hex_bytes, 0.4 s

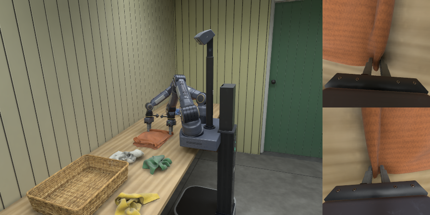R -153 793 2016, -6 99 -13, -40 -14 -91, 21. L 45 793 1921, -6 99 -13, 40 15 91, 20. Base. Camera 1612, -1 28 96, 100 5 0

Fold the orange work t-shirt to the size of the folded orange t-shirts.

80487F8077F67FD7FFEB37FC77A80C7FE8027FBEEE800800800
